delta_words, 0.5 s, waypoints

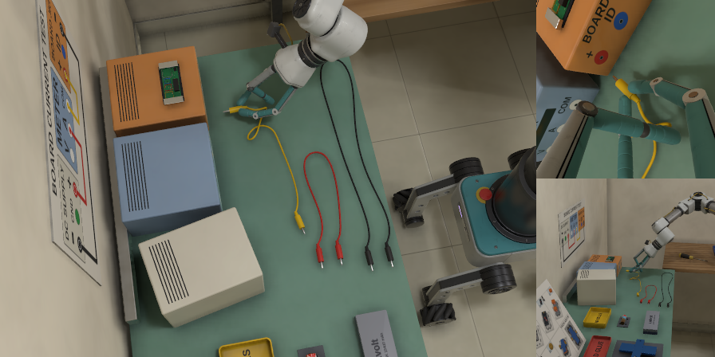R -87 1302 684, -68 72 -15, 71 69 15, 36, tips 0 53 155, 9 5 201, -9 5 201. Camera 1351, -2 93 37, 100 2 0

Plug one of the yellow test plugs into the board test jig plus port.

R left 2 down 2 away 1 cw 1 close 15t500500500i487499496m513499496
